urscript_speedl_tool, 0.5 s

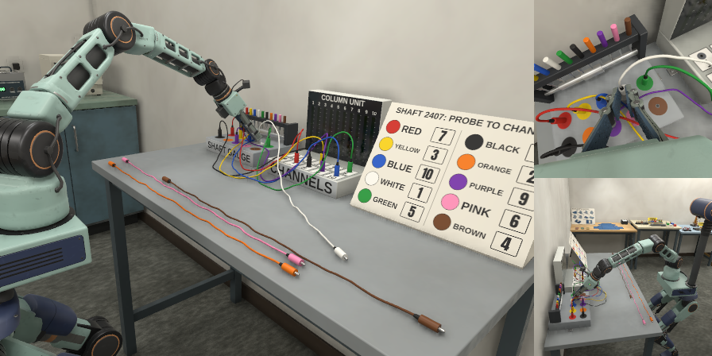R -33 318 1386, 56 77 32, 50 0 -87, 12. Base. Camera 402, 1 33 95, 100 -3 0

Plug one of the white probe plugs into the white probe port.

speedl(in_tool([0.003, 0.000, -0.013, 0.00, 0.01, 0.00]), a=5)
rq_move(211)
set_base([0.000, 0.000, 0.000])
